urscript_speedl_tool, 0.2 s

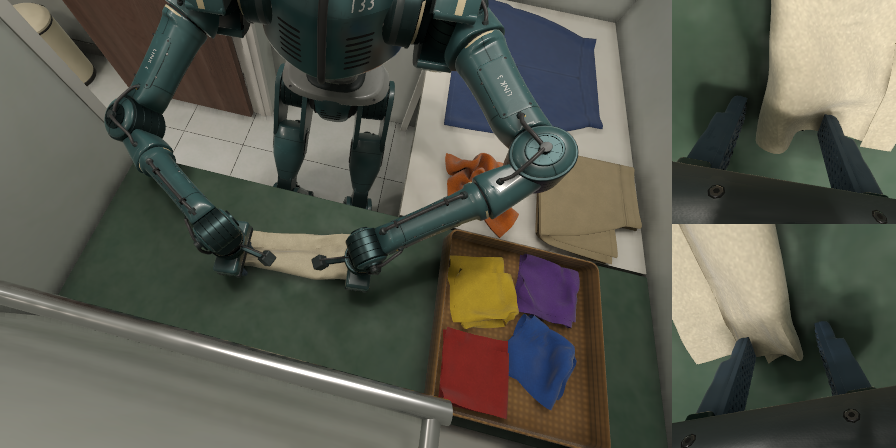R -184 726 181, 1 100 -1, -14 0 -99, 49. L 79 729 153, 1 100 0, 14 0 99, 58. Base. Camera 1530, 4 93 36, 100 -5 0

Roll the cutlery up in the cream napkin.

speedl(in_tool([0.000, 0.000, 0.012, -0.01, -0.04, 0.00]), a=5) # right
rq_move(141) # right
speedl(in_tool([0.000, 0.000, 0.011, -0.02, 0.00, 0.02]), a=5) # left
rq_move(120) # left
set_base([0.000, 0.000, 0.00])
